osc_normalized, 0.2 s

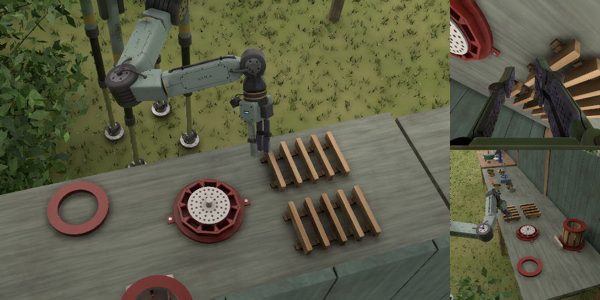R 781 -52 895, 49 -20 -85, -16 94 -32, 30. Base. Camera 1361 -658 2058, -44 37 -82, 59 81 5

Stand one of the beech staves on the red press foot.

[-0.032, 0.164, -0.052, 0.258, -0.102, -0.408, 0.51, 0.000, 0.000, 0.000]
